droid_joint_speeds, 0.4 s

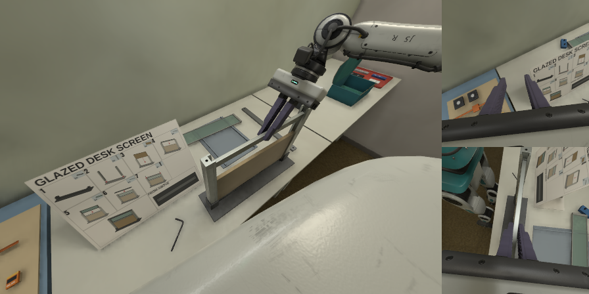R joints -22 101 24 112 -50 79 -73, 351 -297 271, -7 50 -86, 99 11 -2, 11. L joints 66 99 -44 128 -88 67 23, 442 375 359, 65 -13 -75, -19 -98 0, 44. Torso joints 399. Base. Head -28 50. Camera 138 -36 583, 57 -30 -77, -47 -88 0

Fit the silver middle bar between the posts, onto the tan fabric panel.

[-0.27, -0.02, -0.15, 0.03, -0.15, -0.35, -0.17, 1.00, 0.00, 0.00, 0.00, 0.00, 0.00, 0.00, 0.00, 0.66, 0.000, 0.000, 0.000, 0.000, 0.00, 0.00]
